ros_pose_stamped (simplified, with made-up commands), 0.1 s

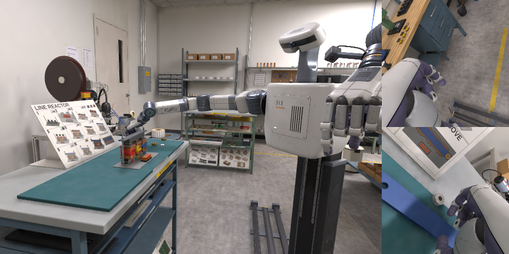R 497 -774 886, -12 -14 -98, 73 -68 1, 19, tips 16 24 106, 17 73 108, 6 44 73, -10 40 65, -21 39 59. L 470 370 1124, 0 0 -100, -100 0 0, 45, tips 15 -6 124, 15 -88 126, 7 -44 74, -10 -40 66, -21 -39 60. Base. Camera 905 588 1223, -50 -85 -18, -87 50 2
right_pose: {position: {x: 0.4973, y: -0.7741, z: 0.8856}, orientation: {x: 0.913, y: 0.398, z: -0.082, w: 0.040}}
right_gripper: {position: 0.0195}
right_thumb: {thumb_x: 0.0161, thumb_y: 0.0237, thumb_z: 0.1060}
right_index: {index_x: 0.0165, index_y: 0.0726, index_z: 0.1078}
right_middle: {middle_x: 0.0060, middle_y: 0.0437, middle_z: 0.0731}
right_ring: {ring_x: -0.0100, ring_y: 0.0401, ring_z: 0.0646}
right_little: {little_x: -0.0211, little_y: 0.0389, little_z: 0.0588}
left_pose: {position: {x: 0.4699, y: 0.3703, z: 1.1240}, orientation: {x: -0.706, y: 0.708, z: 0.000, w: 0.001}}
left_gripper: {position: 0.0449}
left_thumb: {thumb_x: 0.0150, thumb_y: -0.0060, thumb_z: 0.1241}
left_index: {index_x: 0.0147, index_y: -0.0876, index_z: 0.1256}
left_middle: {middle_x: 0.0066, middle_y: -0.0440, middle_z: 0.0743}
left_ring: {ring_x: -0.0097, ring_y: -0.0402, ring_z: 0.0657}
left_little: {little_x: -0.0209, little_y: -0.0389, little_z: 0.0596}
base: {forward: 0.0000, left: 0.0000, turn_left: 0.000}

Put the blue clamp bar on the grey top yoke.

right_pose: {position: {x: 0.4973, y: -0.7741, z: 0.8736}, orientation: {x: 0.913, y: 0.398, z: -0.081, w: 0.040}}
right_gripper: {position: 0.0164}
right_thumb: {thumb_x: 0.0161, thumb_y: 0.0197, thumb_z: 0.1070}
right_index: {index_x: 0.0165, index_y: 0.0746, index_z: 0.1078}
right_middle: {middle_x: 0.0060, middle_y: 0.0437, middle_z: 0.0741}
right_ring: {ring_x: -0.0100, ring_y: 0.0402, ring_z: 0.0656}
right_little: {little_x: -0.0211, little_y: 0.0389, little_z: 0.0598}
left_thumb: {thumb_x: 0.0151, thumb_y: -0.0058, thumb_z: 0.1242}
left_index: {index_x: 0.0148, index_y: -0.0883, index_z: 0.1255}
left_middle: {middle_x: 0.0067, middle_y: -0.0440, middle_z: 0.0740}
left_ring: {ring_x: -0.0097, ring_y: -0.0402, ring_z: 0.0658}
left_little: {little_x: -0.0207, little_y: -0.0389, little_z: 0.0594}
base: {forward: 0.0001, left: 0.0002, turn_left: 0.000}
